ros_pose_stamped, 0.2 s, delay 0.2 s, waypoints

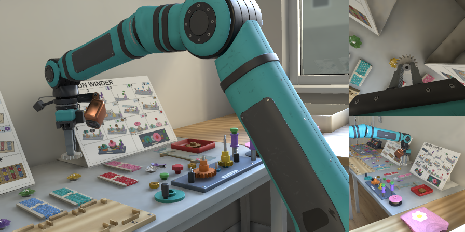R 904 54 77, 0 0 -100, 79 -61 0, 20. Camera -60 538 311, 72 -68 -15, -69 -72 -6
pose: {position: {x: 0.9037, y: 0.0539, z: 0.0774}, orientation: {x: 0.897, y: 0.442, z: 0.001, w: 0.000}}
gripper: {position: 0.0199}

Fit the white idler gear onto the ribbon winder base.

pose: {position: {x: 0.7980, y: -0.0231, z: 0.0804}, orientation: {x: 0.840, y: 0.542, z: 0.000, w: 0.001}}
gripper: {position: 0.0004}
